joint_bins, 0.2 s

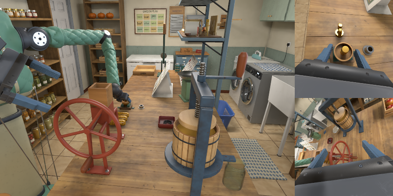R joints 77 54 -67 116 -93 50 32, 783 -112 486, 42 69 -59, 58 -70 -41, 110. L joints 4 90 -50 124 -145 93 152, 378 681 66, -13 71 -69, 98 17 0, 69. Torso joints 883. Base. Camera 1234 -358 650, -49 78 -39, 85 53 -1

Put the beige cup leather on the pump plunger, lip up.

128 128 128 128 128 128 128 255 128 128 128 128 128 128 128 172 128 128 128 128
